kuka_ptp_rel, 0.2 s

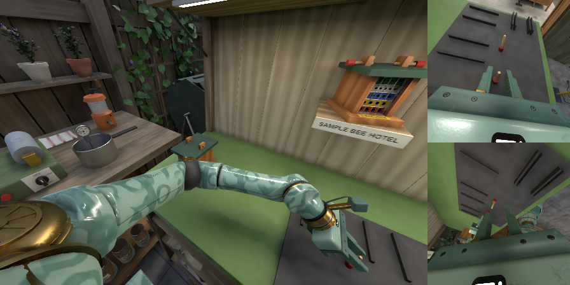R joints 123 78 -107 89 -93 110 -154, 455 -418 1043, 0 48 -88, -76 -57 -31, 30. L joints 73 11 -80 90 -111 48 -34, 457 -169 920, 0 -82 -57, -100 0 0, 27. Torso joints 288. Base. Head 34 34. Camera 160 49 1341, 68 46 -57, 56 -83 0

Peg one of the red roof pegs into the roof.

L: PTP_REL {A1 -1.87, A2 -0.40, A3 -0.61, A4 -1.93, A5 0.54, A6 -1.48, A7 -2.17}
